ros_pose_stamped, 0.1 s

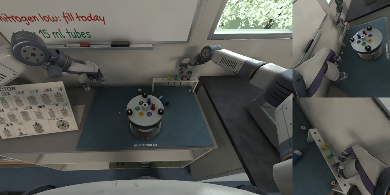R 730 -253 962, 1 0 -100, 86 51 1, 28, tips 15 25 124, 24 68 125, 6 69 125, -10 41 66, -21 40 60. L 473 216 1096, 0 0 -100, -65 76 0, 22, tips 15 -21 125, 15 -73 126, 6 -43 74, -10 -40 66, -21 -39 60. Base. Head 0 50. Camera 127 0 1435, 64 0 -77, 0 -100 0
right_pose: {position: {x: 0.7304, y: -0.2529, z: 0.9616}, orientation: {x: 0.495, y: 0.869, z: 0.000, w: 0.006}}
right_gripper: {position: 0.0283}
right_thumb: {thumb_x: 0.0146, thumb_y: 0.0251, thumb_z: 0.1242}
right_index: {index_x: 0.0237, index_y: 0.0682, index_z: 0.1251}
right_middle: {middle_x: 0.0063, middle_y: 0.0686, middle_z: 0.1253}
right_ring: {ring_x: -0.0097, ring_y: 0.0407, ring_z: 0.0664}
right_little: {little_x: -0.0210, little_y: 0.0395, little_z: 0.0595}
left_pose: {position: {x: 0.4730, y: 0.2156, z: 1.0956}, orientation: {x: -0.344, y: 0.939, z: -0.001, w: 0.001}}
left_gripper: {position: 0.0218}
left_thumb: {thumb_x: 0.0150, thumb_y: -0.0213, thumb_z: 0.1245}
left_index: {index_x: 0.0148, index_y: -0.0729, index_z: 0.1256}
left_middle: {middle_x: 0.0065, middle_y: -0.0433, middle_z: 0.0737}
left_ring: {ring_x: -0.0099, ring_y: -0.0400, ring_z: 0.0660}
left_little: {little_x: -0.0212, little_y: -0.0387, little_z: 0.0600}
base: {forward: 0.0000, left: 0.0000, turn_left: 0.000}
head: {pan: -0.001, tilt: 0.874}

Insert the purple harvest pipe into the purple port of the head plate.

right_pose: {position: {x: 0.7308, y: -0.2529, z: 0.9439}, orientation: {x: 0.495, y: 0.869, z: 0.001, w: 0.006}}
right_gripper: {position: 0.0278}
right_thumb: {thumb_x: 0.0148, thumb_y: 0.0250, thumb_z: 0.1242}
right_middle: {middle_x: 0.0063, middle_y: 0.0686, middle_z: 0.1252}
right_ring: {ring_x: -0.0098, ring_y: 0.0407, ring_z: 0.0659}
right_little: {little_x: -0.0213, little_y: 0.0397, little_z: 0.0590}
left_pose: {position: {x: 0.4731, y: 0.2156, z: 1.0956}, orientation: {x: -0.344, y: 0.939, z: -0.001, w: 0.001}}
left_gripper: {position: 0.0217}
left_thumb: {thumb_x: 0.0149, thumb_y: -0.0212, thumb_z: 0.1245}
left_index: {index_x: 0.0147, index_y: -0.0725, index_z: 0.1256}
left_middle: {middle_x: 0.0064, middle_y: -0.0437, middle_z: 0.0736}
left_ring: {ring_x: -0.0099, ring_y: -0.0401, ring_z: 0.0662}
left_little: {little_x: -0.0209, little_y: -0.0386, little_z: 0.0599}
